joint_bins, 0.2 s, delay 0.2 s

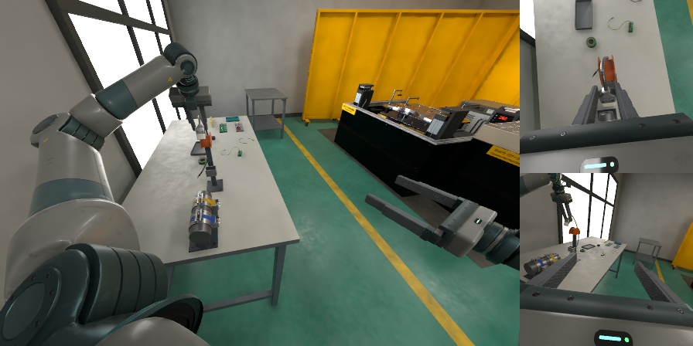R joints 34 15 -13 123 -107 67 -17, 592 5 343, 36 93 -7, 93 -36 0, 128. L joints 118 82 -91 99 -106 104 60, 527 675 373, 28 32 -90, 75 -66 0, 35. Torso joints 700. Camera 124 56 641, 64 49 -59, 61 -79 0

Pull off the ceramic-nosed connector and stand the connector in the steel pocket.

128 128 128 128 128 128 128 255 111 139 118 152 94 103 148 50 128
